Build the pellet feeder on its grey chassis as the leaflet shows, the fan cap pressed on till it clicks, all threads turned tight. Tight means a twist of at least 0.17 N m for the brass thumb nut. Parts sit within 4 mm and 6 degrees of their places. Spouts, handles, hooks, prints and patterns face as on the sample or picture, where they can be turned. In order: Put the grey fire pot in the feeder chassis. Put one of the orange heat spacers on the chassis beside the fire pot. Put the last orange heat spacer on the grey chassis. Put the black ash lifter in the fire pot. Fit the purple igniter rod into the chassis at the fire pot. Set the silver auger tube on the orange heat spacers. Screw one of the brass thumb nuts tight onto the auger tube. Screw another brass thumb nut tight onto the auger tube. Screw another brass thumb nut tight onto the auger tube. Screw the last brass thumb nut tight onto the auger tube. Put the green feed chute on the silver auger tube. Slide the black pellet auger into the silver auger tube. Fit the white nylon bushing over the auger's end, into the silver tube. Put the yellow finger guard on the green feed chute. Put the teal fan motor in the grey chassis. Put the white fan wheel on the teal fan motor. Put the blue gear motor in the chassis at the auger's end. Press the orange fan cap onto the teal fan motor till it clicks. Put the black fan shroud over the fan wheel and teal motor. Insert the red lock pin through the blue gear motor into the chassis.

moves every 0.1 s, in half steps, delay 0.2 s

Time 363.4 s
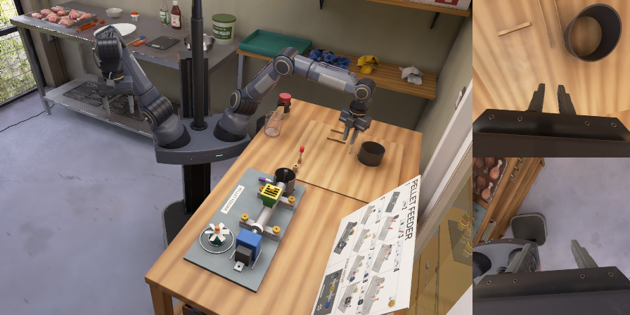C539 R406667514500600500404500472070e381629586 L626700536500600500571500429023e556635571

hold
hold
hold
hold
hold
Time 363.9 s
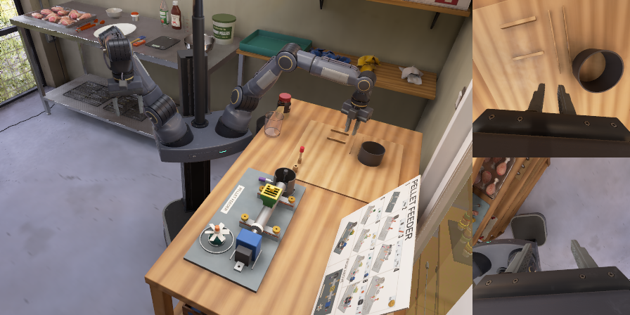C539 R412667514500600500406500467070e385628586 L630700547500600500574500433023e561636584

hold
hold
L516504496
L534512490
L550520483
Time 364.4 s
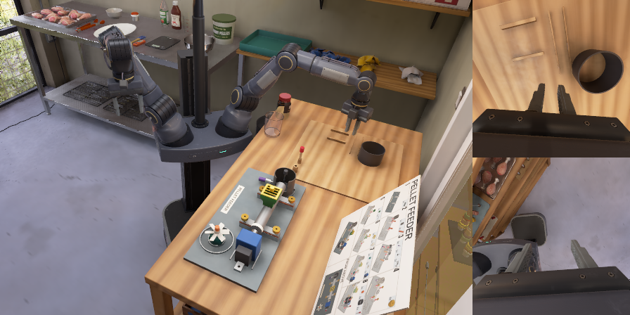C539 R412667515500600500406500467070e385628586 L630700548500600500574500433023e561636584

L560522480
L553520484498502501500
L538514490
L519506496
hold
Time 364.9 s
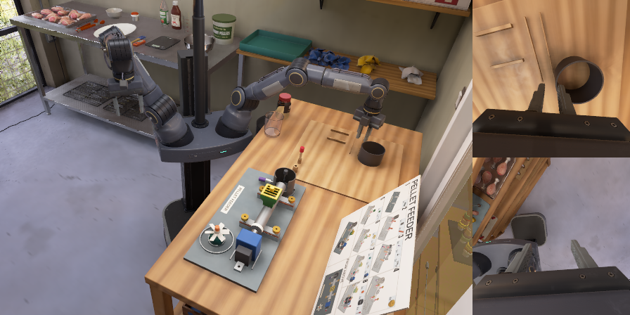C539 R413667515500600500406500467070e385628586 L643705543500600500574500432023e572648577

hold
hold
L498512501
L499528503
L499534503
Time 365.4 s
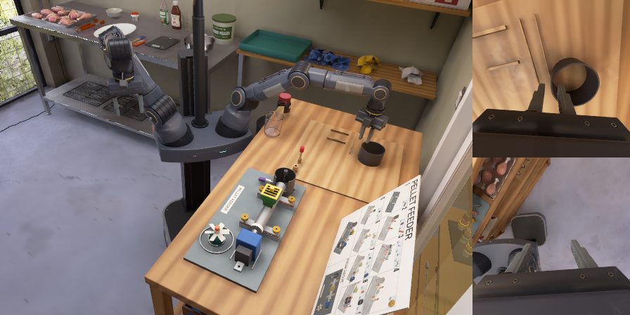C539 R412667515500600500406500467070e384628586 L645705543500600500574500432023e574651576

L498528501
L498518501
hold
hold
hold
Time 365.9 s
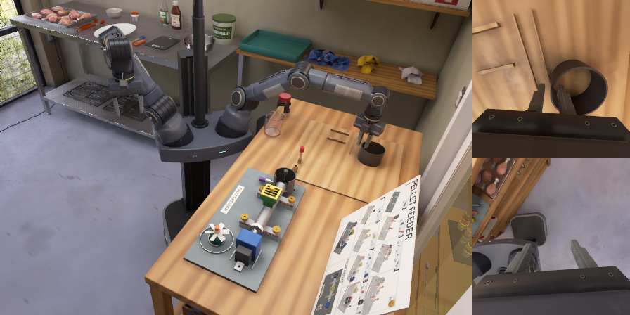C539 R412667515500600500406500467070e385628586 L645713543500600500574500432023e574651576

L497498504502500499477
hold
L498498501
hold
L498498501
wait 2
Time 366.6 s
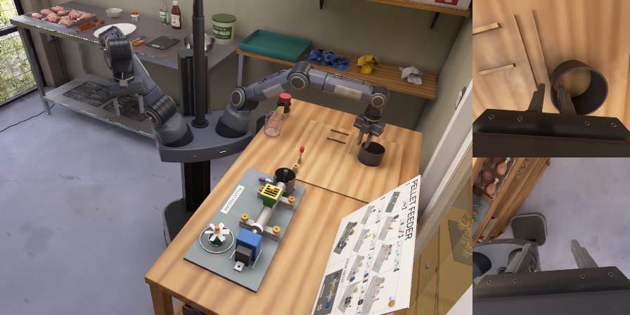C539 R412667515500600500406500467070e385628586 L645713543500600501574500432023e574651575

hold
hold
hold
L495488503
L493470504500504500500
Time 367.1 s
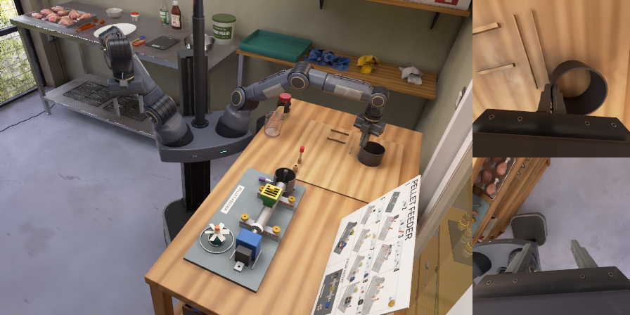C539 R412667515500600500406500467070e385628586 L645712543500600500574500432002e574651575

L481448506500512500500
L461432513498524501500
L449422515500534500500
L446418514500538500500
L450426512500536500500
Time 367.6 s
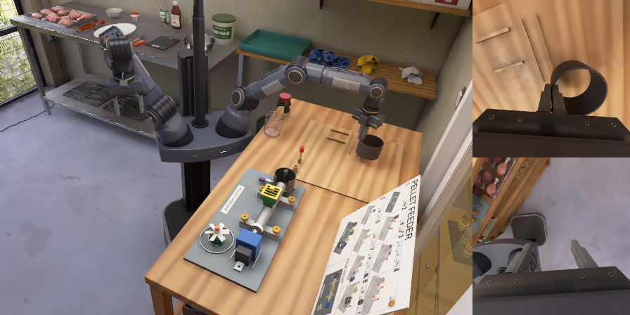C539 R412667515500600500406500467070e384628586 L640702544500600500565499424002e571646578

L463444512500526500500
L475466509501516502500
L489484504
hold
hold
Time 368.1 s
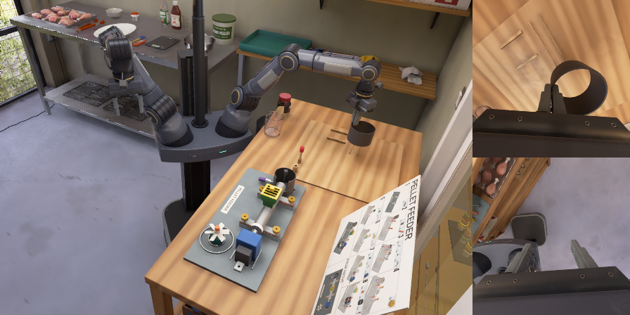C539 R412667515500600500406500467070e385628586 L631688547500600500546500411002e563636585

L499498503
hold
B500500499
B504498490
B510494473
B518489454
B522485442
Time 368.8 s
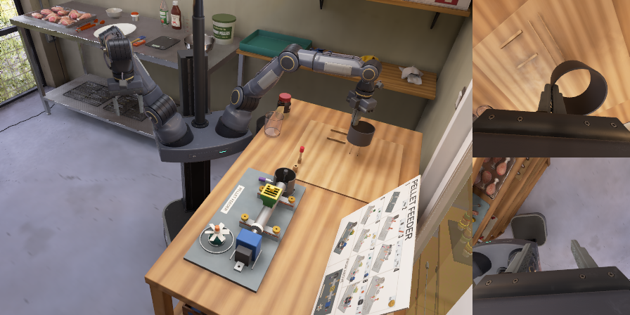C539 R412667515500600500405500468070e384628586 L630688545500600500545500411002e562637583

B524484437
B522486441
B518489451
B512492467
B505496485
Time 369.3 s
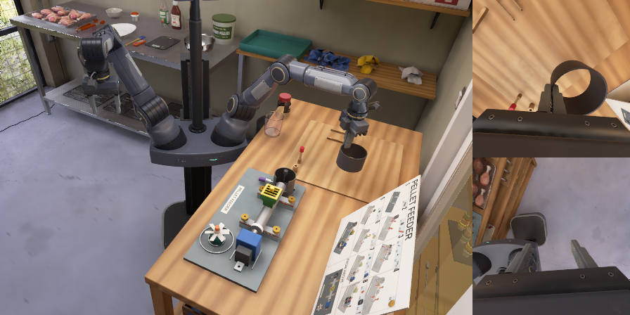C539 R390667515500600500401500487070e377628590 L610688503500600501527501404002e552637554

B506498485
B512497470
B520494451
B524491440
B525490437
